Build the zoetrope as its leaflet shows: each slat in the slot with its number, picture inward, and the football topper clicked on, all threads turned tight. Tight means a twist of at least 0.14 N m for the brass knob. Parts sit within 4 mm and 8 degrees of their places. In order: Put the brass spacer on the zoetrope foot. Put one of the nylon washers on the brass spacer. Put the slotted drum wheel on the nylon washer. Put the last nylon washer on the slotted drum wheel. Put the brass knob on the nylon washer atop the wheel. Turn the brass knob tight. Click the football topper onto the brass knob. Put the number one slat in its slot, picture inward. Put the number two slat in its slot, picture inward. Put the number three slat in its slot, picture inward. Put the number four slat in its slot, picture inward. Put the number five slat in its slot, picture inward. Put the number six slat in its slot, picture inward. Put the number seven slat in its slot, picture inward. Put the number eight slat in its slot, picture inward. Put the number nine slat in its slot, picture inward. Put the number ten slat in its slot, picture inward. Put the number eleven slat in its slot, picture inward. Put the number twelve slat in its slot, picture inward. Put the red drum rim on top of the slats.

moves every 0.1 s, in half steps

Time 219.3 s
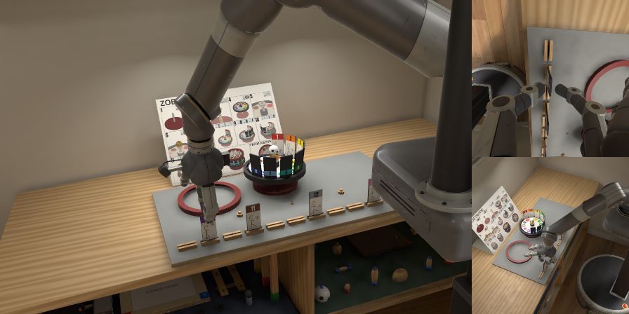C523 R473636482497599511471488595016t500479676i530624657m500519678r470625657e524500420

R500528503t500504500e487520502
R500522503t500504500m500495500
R500514503t500504501m500494500
R502506501t500504500m500495500
Rt500505500m500494500
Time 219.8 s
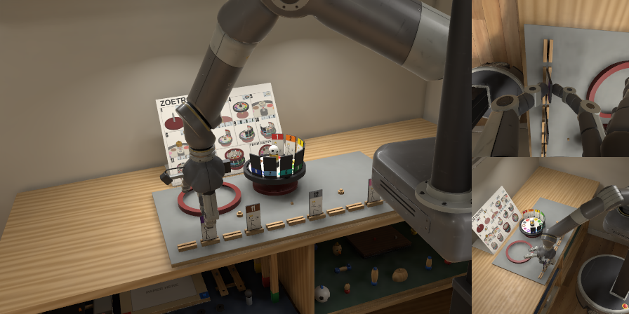C523 R473641482496599511471488595003t500485676i530624657m500511678r470625657e522503421

Rt500505500
Rt500503499m500494498
Rt500511495i500495504m500481490r500495505
Rt500518490i500493506m500470482r500493506
Rt500521489i500492506m500467480r500493506
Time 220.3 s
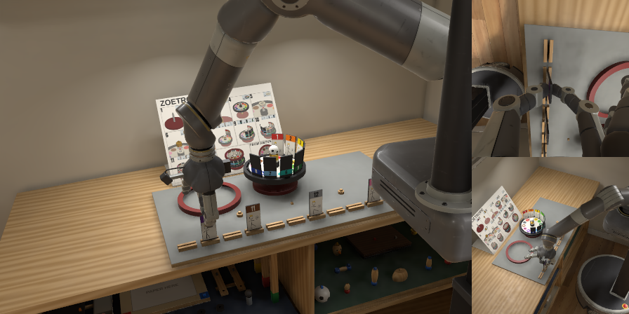C523 R473641482496599511471488595000t500487675i530619661m500508678r470620661e522503421

R500498500t500521489i500492506m500467480r500492506
R500486500i500492506r500492506
R500472500i500492505r500492506
R503462500i500492505r500492505
R500450500i500492505r500492505
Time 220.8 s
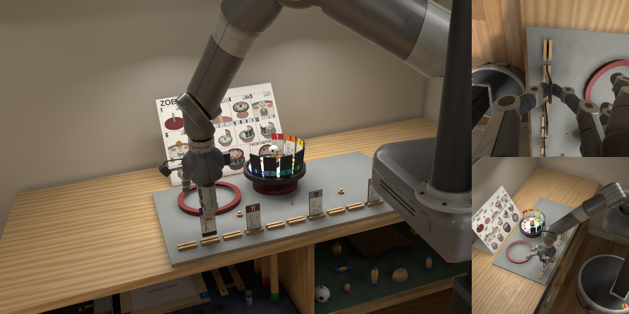C523 R473634482496599511471488595000t500488675i530607669m500508678r470608670e524500420

R500428500i500492505r500493504
R500406500i500492505r500493504
R503392503498498499500i500492504
R506386511498494499500e542450491
R515396537500476497500r500497501
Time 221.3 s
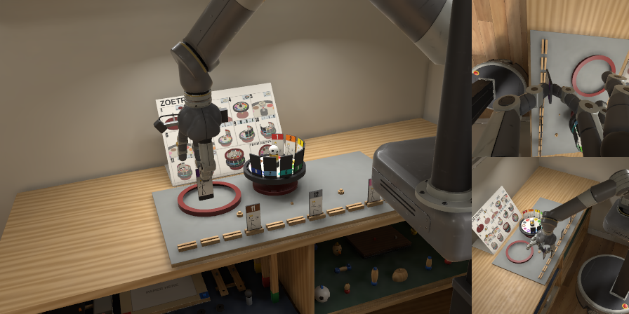C523 R474606484495599511467488594000t500488675i530597675m500508678r470600674e535486417

R524416564500458497500i500498501
R536448592497442497500i500498501r500497501
R541478608497430497500r500496501
R543494612497426497500
R543498612498426496500
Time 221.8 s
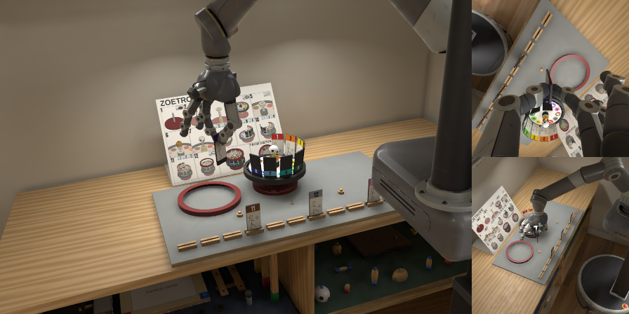C523 R484597511493600505418491557000t500488675i530595676m500508678r470594676e544480438

R545500613500426497500e513518588
R545500613500426497500e513524586
R544504610500428497500e516528588
R541512608501430498500e516534588
R538540597501436498500e507544583
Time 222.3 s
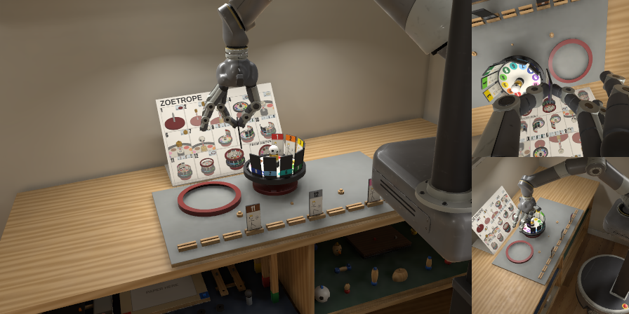C523 R496599541494600500401494491000t500488675i530595676m500508678r470594676e548487463

R529570576501448498500e499554574
R517590544501468498500e492552554
R508592518502488501500e487544534
R500572503502496501500
R498546499
